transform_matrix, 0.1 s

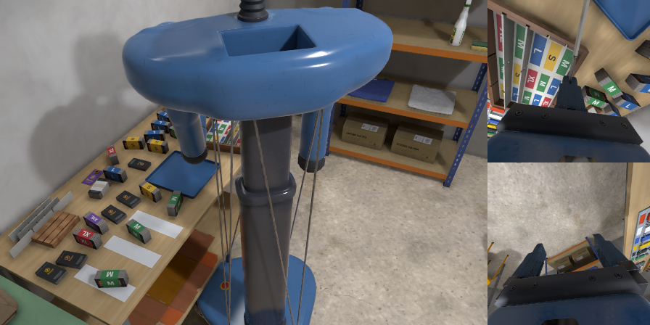R 396 -331 142, 30 -11 -95, 78 60 18, 94. L 513 144 112, 15 -2 -99, 20 98 1, 2. Base. Camera -924 184 1040, 76 -12 -63, -18 -98 -3
right matrix: -0.552 0.777 0.303 0.396 0.790 0.603 -0.109 -0.331 -0.268 0.179 -0.947 0.142; gripper: 0.094
left matrix: -0.969 0.198 0.149 0.513 0.197 0.980 -0.020 0.144 -0.150 0.010 -0.989 0.112; gripper: 0.002
base: 0.000 0.000 0.000

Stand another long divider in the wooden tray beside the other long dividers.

right matrix: -0.552 0.777 0.303 0.396 0.790 0.603 -0.109 -0.331 -0.267 0.179 -0.947 0.142
left matrix: -0.927 0.364 0.092 0.548 0.363 0.931 -0.025 0.092 -0.095 0.010 -0.995 0.112; gripper: 0.000
